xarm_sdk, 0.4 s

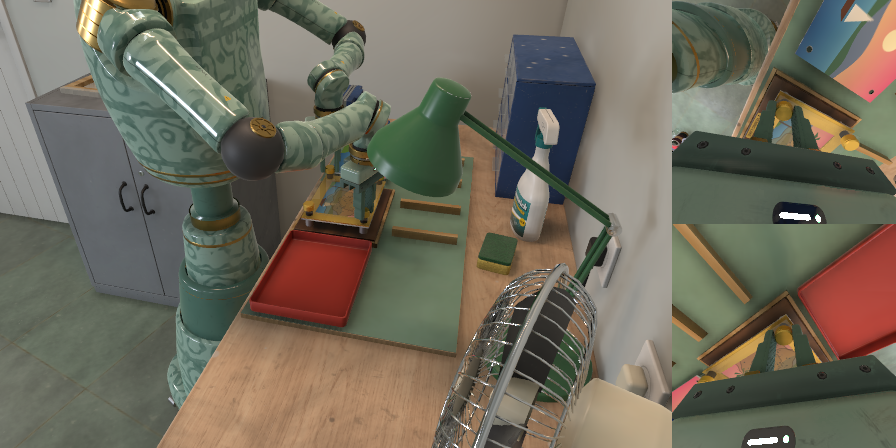R 401 -80 964, -2 1 -100, -38 -92 0, 24. L 278 93 965, 0 -1 -100, 96 28 0, 23. Base. Camera 584 -968 1534, -22 80 -56, 97 26 -1
right.set_servo_cartesian([401.1, -79.9, 963.7, 180.0, 1.0, -22.3])
right.set_gripper_position(184)
left.set_servo_cartesian([278.3, 92.6, 965.3, -179.8, 0.4, 106.3])
left.set_gripper_position(176)
base.move(0.0, 0.0, 0.0)

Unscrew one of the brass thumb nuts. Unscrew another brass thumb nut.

right.set_servo_cartesian([400.1, -79.4, 963.3, 180.8, 0.4, 33.0])
right.set_gripper_position(97)
left.set_servo_cartesian([278.5, 92.5, 965.0, -179.6, 0.3, 161.8])
left.set_gripper_position(99)
